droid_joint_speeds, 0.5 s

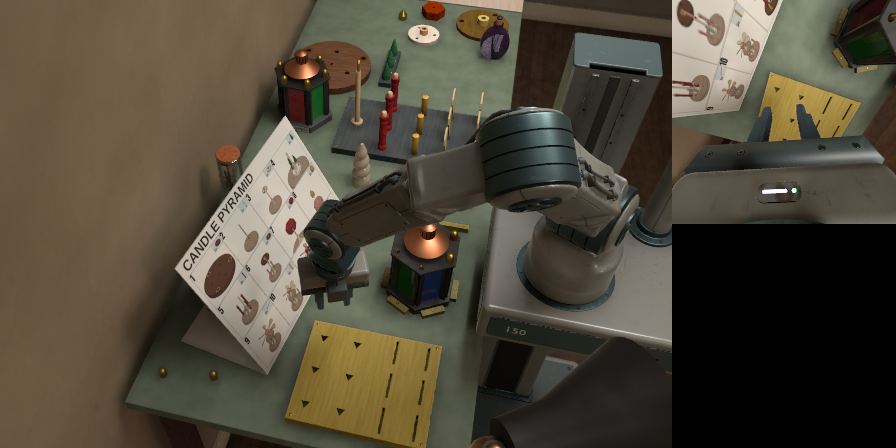R joints 26 39 -51 125 42 35 51, 187 -381 160, -12 -4 -99, -40 92 1, 35. Torso joints 609. Base. Camera 838 -208 1145, -63 -16 -76, -24 97 0

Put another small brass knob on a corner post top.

[-0.09, 0.35, -0.03, -0.44, 0.05, 0.28, 0.55, 0.68, 0.000, 0.000, 0.000, 0.000]
